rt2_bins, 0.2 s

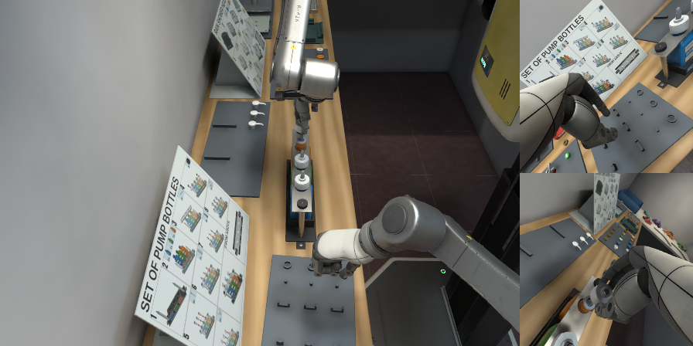R 502 -129 1057, 0 0 -100, 8 -100 0, 30, tips 15 27 134, 26 74 136, 7 73 136, -12 46 60. L 451 291 1013, 0 0 -100, -97 26 0, 12, tips 15 -31 134, 16 -71 136, 7 -47 80, -11 -44 71. Base. Camera 550 769 1760, 6 -71 -70, -100 -4 -4

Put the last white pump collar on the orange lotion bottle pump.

0 128 128 125 128 128 128 219 128 128 128 128 128 128 128 128 128 128 128 128 128 128 128 128 128 128 227 128 128 128 128 128 128 128 128 128 128 128 128 128 128 128
